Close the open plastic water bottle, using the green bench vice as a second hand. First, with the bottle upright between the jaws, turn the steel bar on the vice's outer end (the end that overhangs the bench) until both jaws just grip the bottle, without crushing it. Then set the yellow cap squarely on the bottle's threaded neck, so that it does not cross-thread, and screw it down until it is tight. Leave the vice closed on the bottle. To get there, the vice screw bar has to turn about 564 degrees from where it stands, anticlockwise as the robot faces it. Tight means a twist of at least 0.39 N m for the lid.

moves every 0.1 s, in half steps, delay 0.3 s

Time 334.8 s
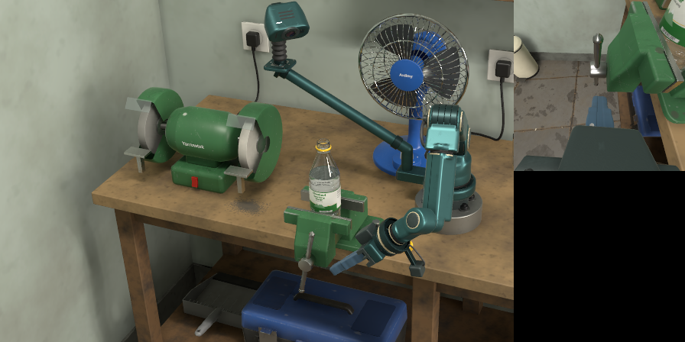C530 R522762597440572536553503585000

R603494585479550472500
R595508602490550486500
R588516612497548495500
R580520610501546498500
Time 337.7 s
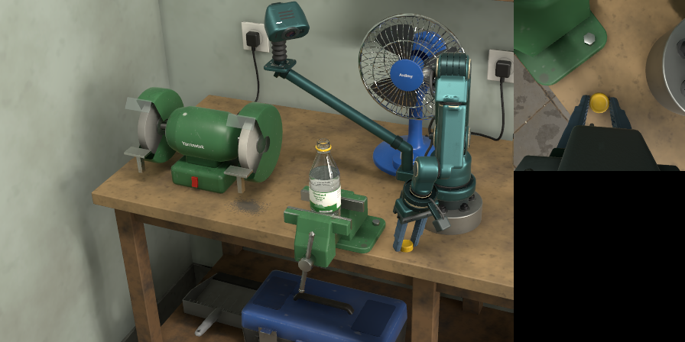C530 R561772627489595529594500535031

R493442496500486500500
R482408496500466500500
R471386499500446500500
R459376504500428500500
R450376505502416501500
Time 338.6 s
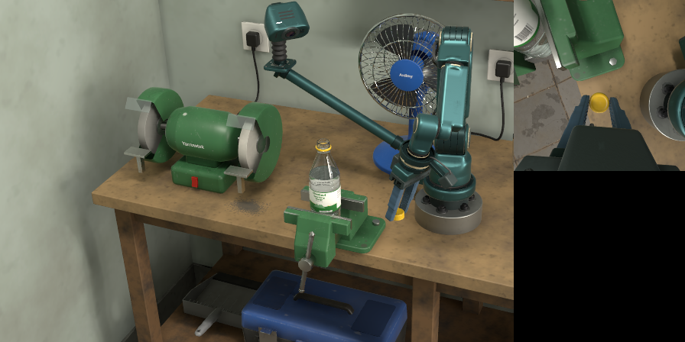C530 R554749627479595521573500569031

R451394509503406503500
R455398511503408503500
R456402511501408503500
R456404511502410501500
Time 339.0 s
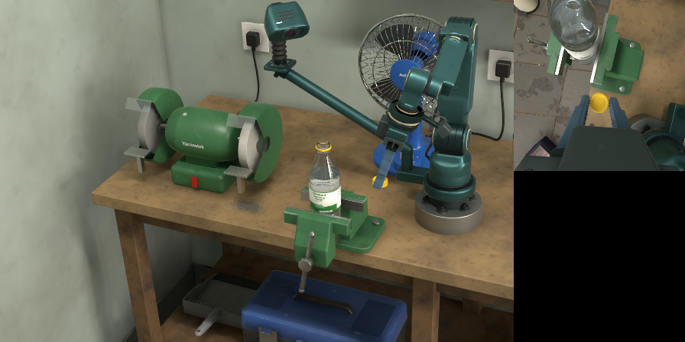C530 R544727628470595505519501598031

R454410506502410501500
R449418503501408503500
R437438493499412502500
R426460483499418502500
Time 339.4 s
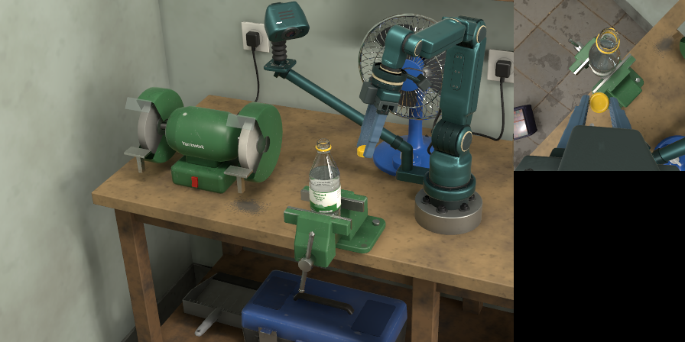C530 R537710630472595489467501594031

R422482475499430502500
R427498472499444502500
R448502479499462504500
R470502488
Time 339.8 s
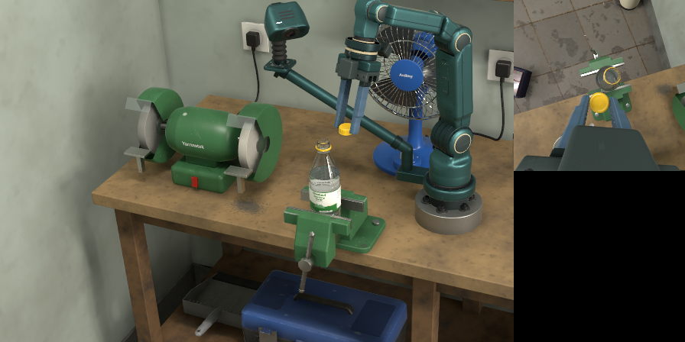C530 R528701629479595478429501571031

hold
hold
R500500500
hold
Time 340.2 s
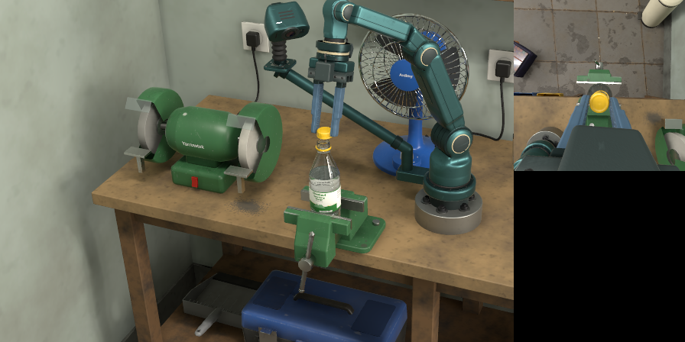C530 R518700626485595473413500549031

hold
R500502500
R499506502
R499508502
R499510502
R499512502
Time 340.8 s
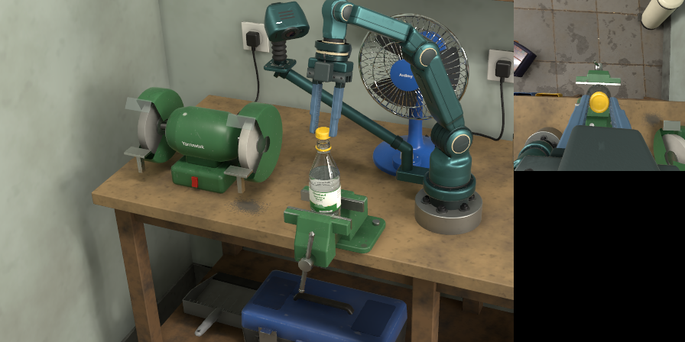C530 R518701625484595473413500549031

R499512502
R500510500
R500508500
R500508500503496499500
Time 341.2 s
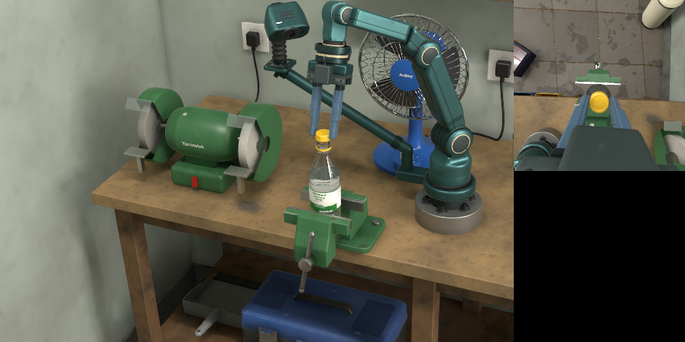C530 R518702626484595473413500549031

R500506500503484499500
R500506500500472500500
R500504500500464500500
R502504501500462500500
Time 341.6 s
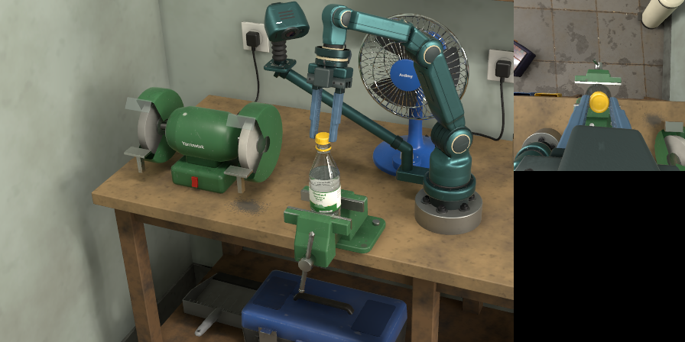C530 R518704626485595473413500549031

R502502501500462500500
R502502501500460500500
R502502501502460501500
R500504500500464500500
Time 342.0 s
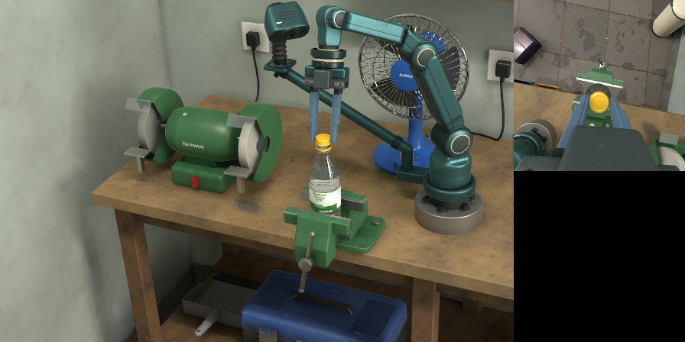C530 R518705626490595471405500533031

R500506500500476500500
R500506500
R500500500500502500500
R500500500500502500500
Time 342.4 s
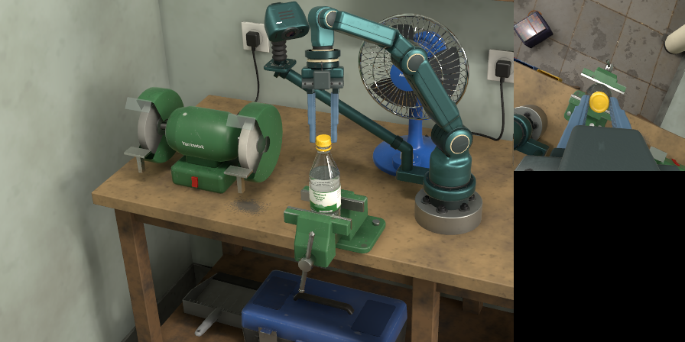C530 R518705626497595469401500510031

hold
hold
hold
hold
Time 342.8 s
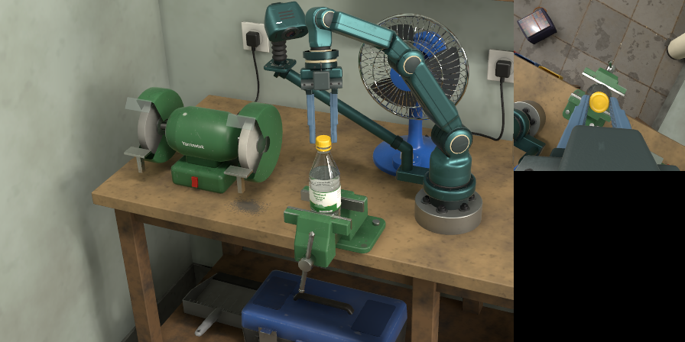C530 R518705626498595469400500506031

R500500500500520500500
R499502502500544500500
R497502501500570500500
R497502501500588500500
R497502501502596501500
R497502501502600501500
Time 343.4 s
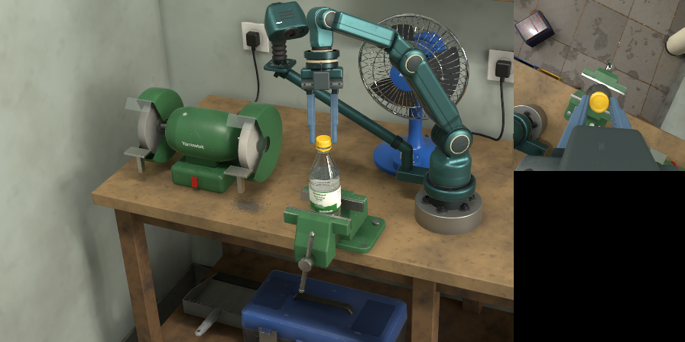C530 R518705626496595469401500515031

R497502501502600501500
R499502504499602502500
R499502504501600503500
R499502504502600501500
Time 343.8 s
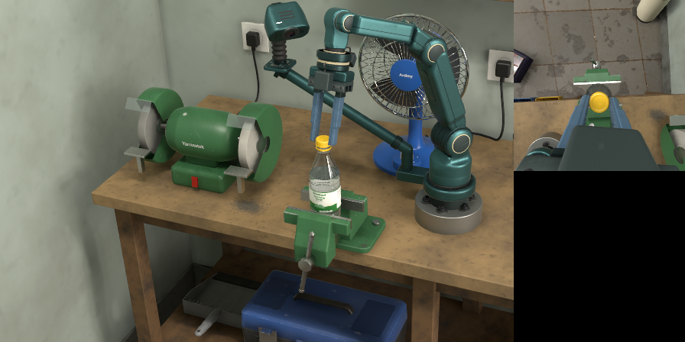C530 R518705626479595477427500568031

R499502504502600501500
R499502504502600501500
R499502504502600501500
R499502504502600501500
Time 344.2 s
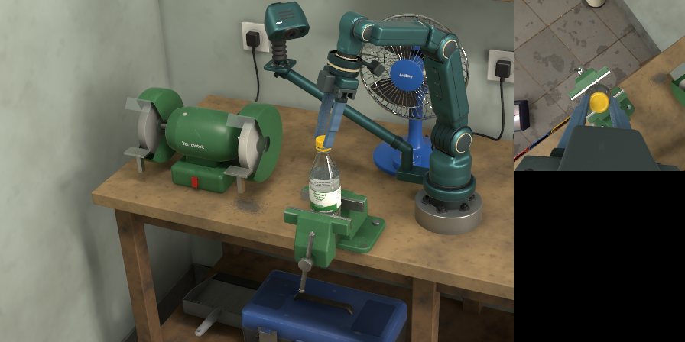C530 R518705626471595490470501595031

R501502504502602501500
R501502504502600501500
R501502504502588501500
R501502504502572501500
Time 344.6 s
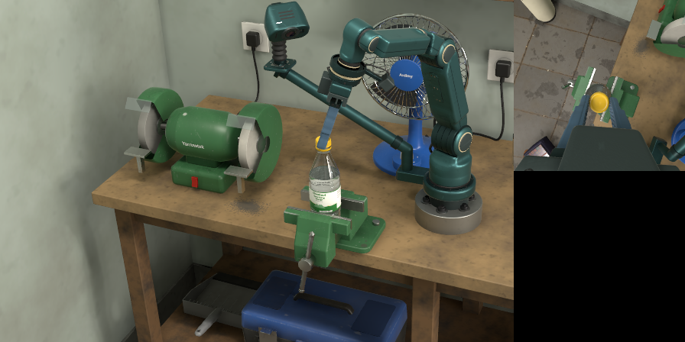C530 R518705626470595508527501596031

R501502503503546499500
hold
hold
hold
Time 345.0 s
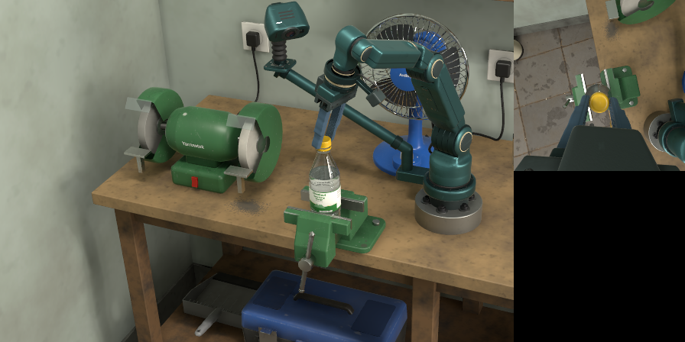C530 R518706626478595521572501569031

hold
R499500502503480499513
R499500504503458499500
R497500501503428499500
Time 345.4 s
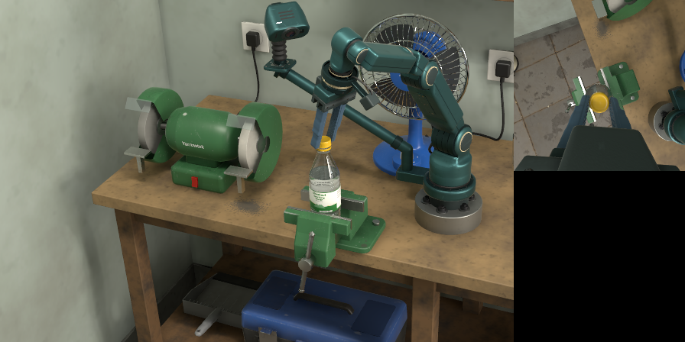C530 R518706627481595524579501562031

R498500499500406500500
R499500497500390500500
R501500496500382500500
R501500496500378500500
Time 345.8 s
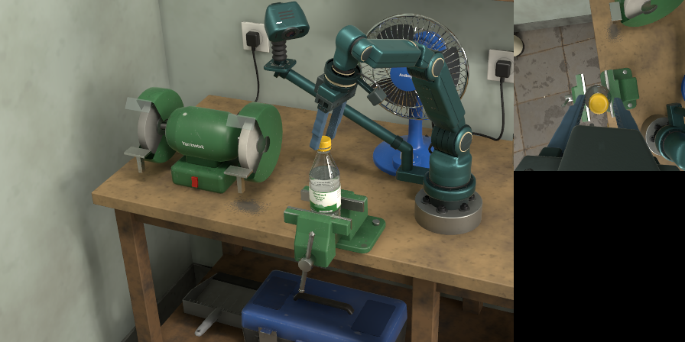C530 R518706627475595519560500580044

R501500496500374500500
R501500496500374500500
R501498496502374501500
R501498496502374501500
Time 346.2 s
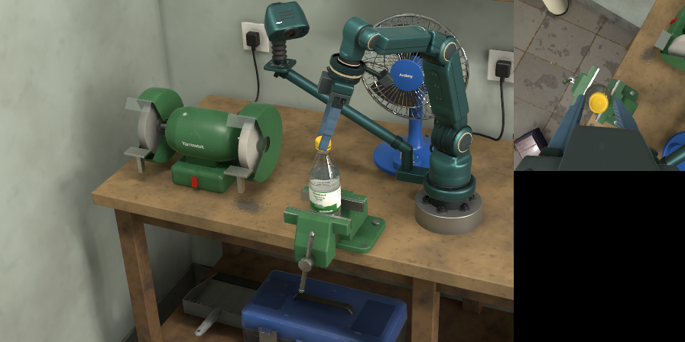C530 R518706626469595498495501600044

R503500499502374501500
R503500499500380500500
R503500499499390502500
R503500499499410502500
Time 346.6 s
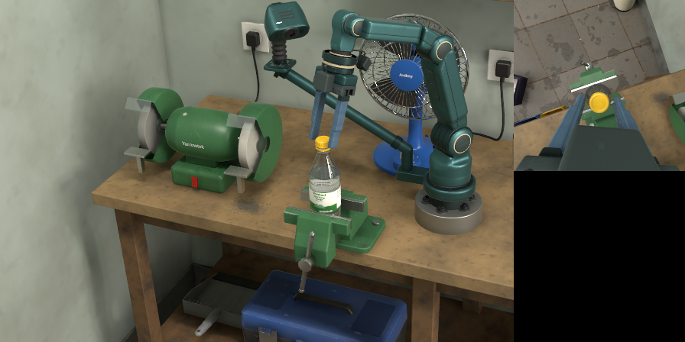C530 R518705626479595478430500571044

R502500501499430502500
R502500501500456500500
hold
hold
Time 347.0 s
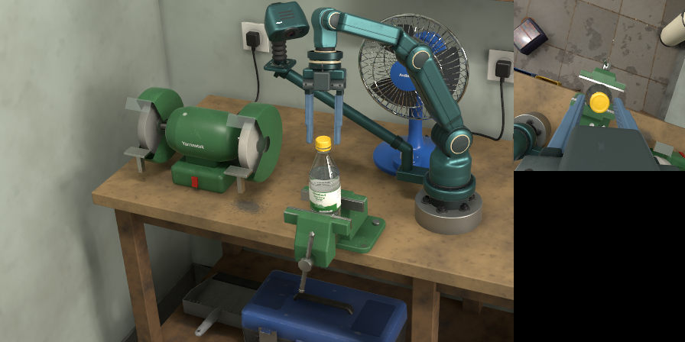C530 R518705626495595469402500517044

hold
hold
R500500500500500500460
R500500500500500500460
R500500500500500500460
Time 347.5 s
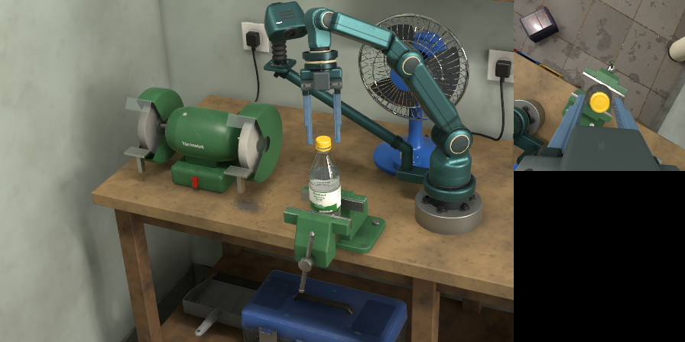C530 R518705626499595469400500503044

R500500500500500500490
R500500500500512500490
R498500499500532500490
R498500499500558500500
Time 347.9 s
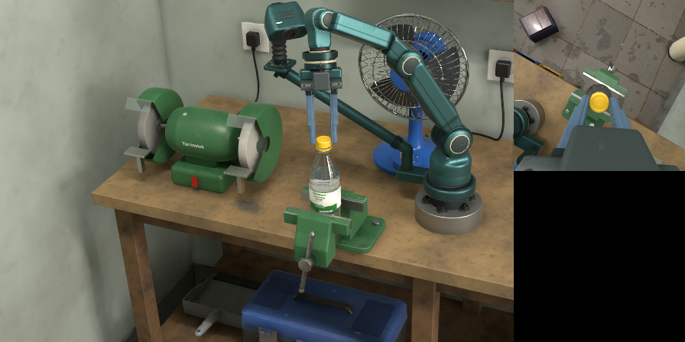C530 R518705626499595469400500503030

R498500499500580500500
R497500501500592500500
R497502501500598500500
R497502501500600500500
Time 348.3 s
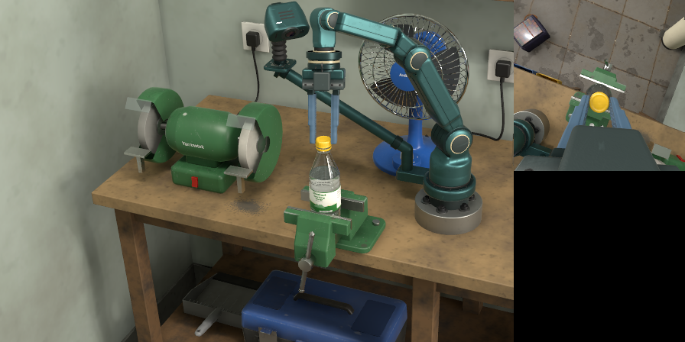C530 R518705626493595470403500524030

R497502503500602500500
R497502503500602500500
R497502503500600500500
R499502504500596500500
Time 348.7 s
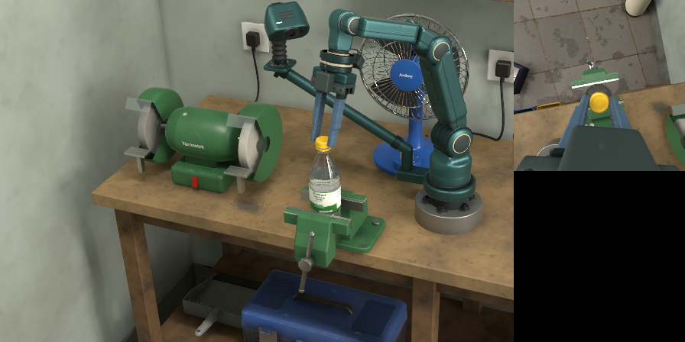C530 R518706626476595480437500578030

R499500504500590500500
R499500504500580500500
R499500504502568501500
R499500504502554501500
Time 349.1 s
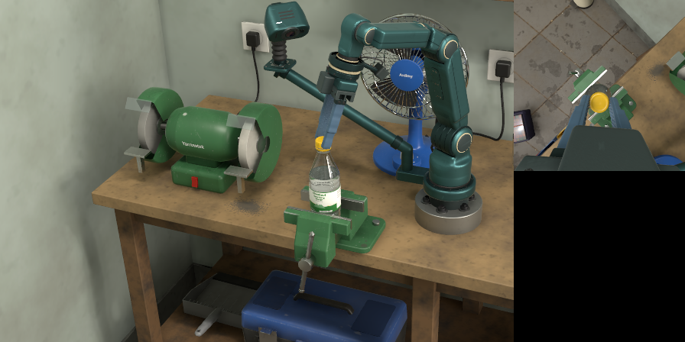C530 R518706626470595494482500598030

R499500504500542500500
R499500504500534500500
R499500502502530501500
R499500502502528501500
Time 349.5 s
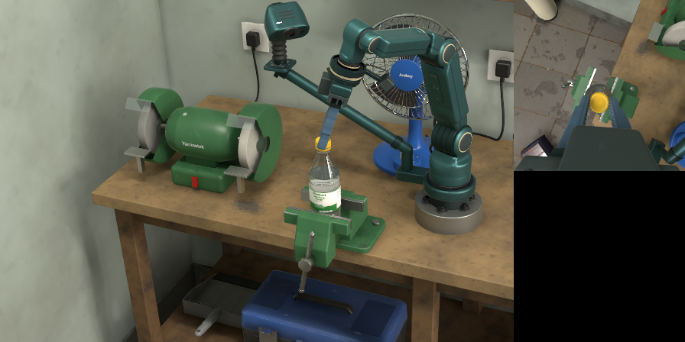C530 R518706626470595506520500598030

R499500502502526501500
R499500502500524500500
R499500502500526500500
R499500504502528501500
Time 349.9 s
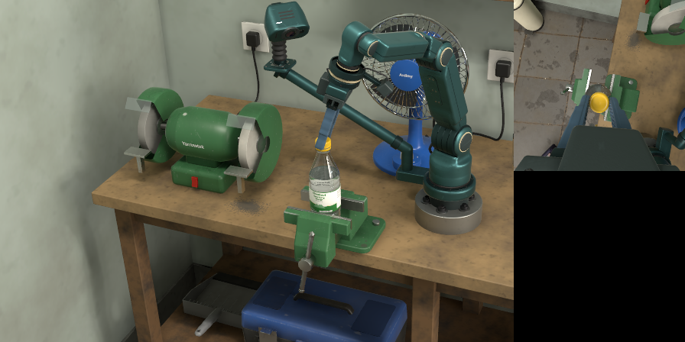C530 R518706626471595511537500593030

R499500502502528501500
R499500502502526501500
R499500502500520500500
R499500502500516500500
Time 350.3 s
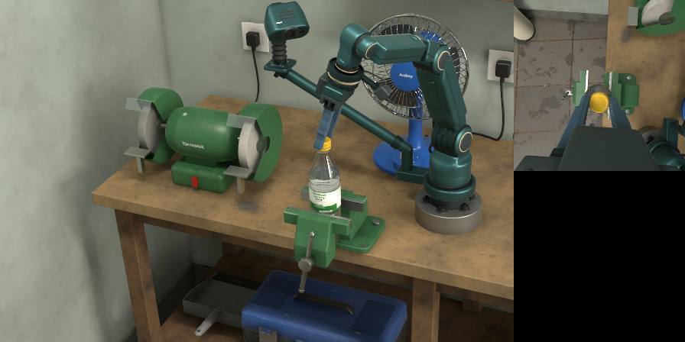C530 R518706626473595515550500587030

R499500502500512500500
R501500503502512501500
R500500500500498500500
hold
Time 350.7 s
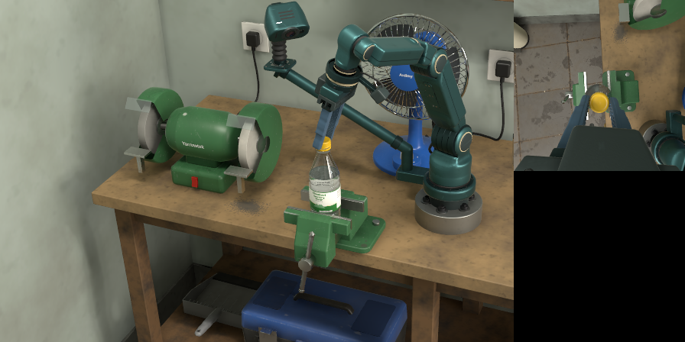C530 R518706626475595518559500581030

hold
hold
hold
R500500500500498500526
